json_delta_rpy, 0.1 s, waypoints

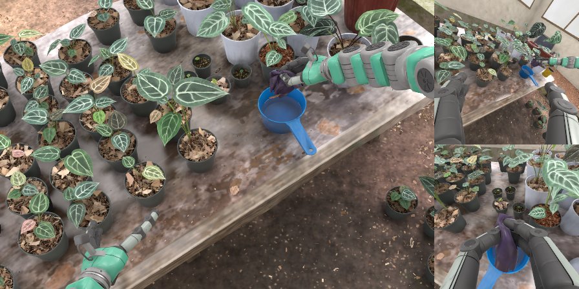R 934 -52 227, 66 45 -60, 57 -82 0, 0, tips 0 -8 146, 12 3 147, -12 4 147. L 601 488 370, 79 -48 -39, -33 -86 39, 126, tips 0 75 145, 12 -74 147, -12 -74 147. Camera 90 400 1355, 52 -14 -84, -36 -93 -7

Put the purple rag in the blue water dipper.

{"right": {"position": {"x": -3.9, "y": 1.9, "z": -20.3}, "rotation": {"roll": 0.1, "pitch": -0.2, "yaw": 0.2}, "grip": 0.01, "thumb": {"thumb_x": 0.0, "thumb_y": 15.3, "thumb_z": -7.2}, "index": {"index_x": 0.0, "index_y": -13.1, "index_z": -6.1}, "middle": {"middle_x": 0.0, "middle_y": -10.3, "middle_z": -4.4}}, "left": {"position": {"x": -0.8, "y": 0.4, "z": -0.5}}}
